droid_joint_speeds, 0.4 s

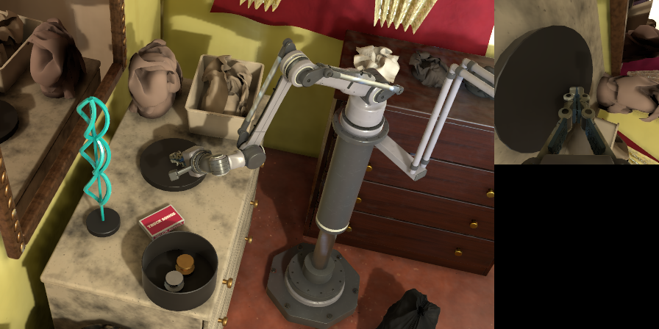R joints 7 62 159 -55 80 -7, 495 -250 42, 7 -82 -57, 5 -57 82, 0. Camera 1225 914 1466, -46 -52 -72, -81 58 9

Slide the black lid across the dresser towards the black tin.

[0.00, 0.06, 0.03, 0.00, -0.01, -0.01, 1.00]
